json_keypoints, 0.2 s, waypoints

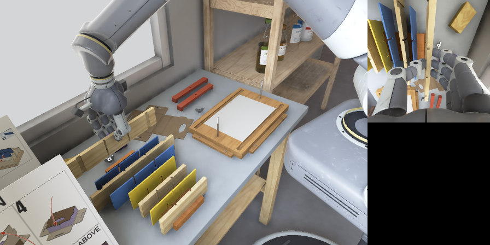R 541 427 151, 9 3 -100, 96 27 10, 6, tips 0 -16 176, 30 13 178, 0 13 178, -30 13 178. Camera -114 569 675, 67 -39 -62, -55 -84 -6
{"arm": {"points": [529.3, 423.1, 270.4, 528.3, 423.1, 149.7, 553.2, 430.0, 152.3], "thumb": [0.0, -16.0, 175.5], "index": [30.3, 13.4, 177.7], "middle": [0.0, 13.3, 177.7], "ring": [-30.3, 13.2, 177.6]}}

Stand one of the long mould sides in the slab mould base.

{"arm": {"points": [529.8, 423.9, 277.6, 531.4, 424.3, 157.2, 550.6, 429.7, 159.1], "thumb": [0.0, 2.5, 167.2], "index": [30.3, 4.1, 174.1], "middle": [0.0, 4.0, 174.0], "ring": [-30.3, 3.9, 174.0]}}
